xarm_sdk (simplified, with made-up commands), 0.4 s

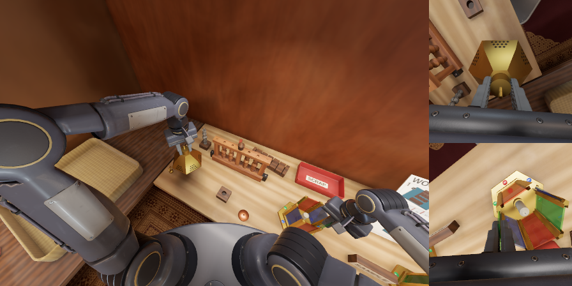R 169 -415 167, 0 0 -100, 83 55 0, 2. L 422 123 279, 0 0 -100, -45 89 0, 31. Base. Head 0 50. Camera 47 -1 769, 64 0 -77, 0 -100 0
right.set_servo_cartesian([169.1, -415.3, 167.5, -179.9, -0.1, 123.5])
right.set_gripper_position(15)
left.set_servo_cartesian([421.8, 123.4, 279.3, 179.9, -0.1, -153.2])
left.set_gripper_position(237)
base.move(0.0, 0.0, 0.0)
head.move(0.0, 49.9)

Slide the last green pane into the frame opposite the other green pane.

right.set_servo_cartesian([169.8, -415.2, 122.4, -180.1, 0.0, 123.5])
right.set_gripper_position(0)
left.set_servo_cartesian([421.8, 123.4, 280.0, 179.9, -0.1, -153.2])
left.set_gripper_position(1)
base.move(-0.1, -0.1, 0.0)
